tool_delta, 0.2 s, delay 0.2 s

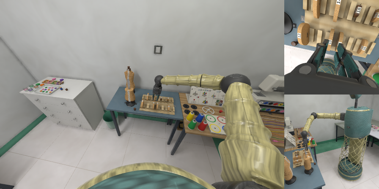R 141 672 739, -5 100 7, 97 7 -24, 29. Base. Head -10 40. Camera 825, 0 64 77, 100 0 0

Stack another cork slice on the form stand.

R509532538493494491500 B500500500
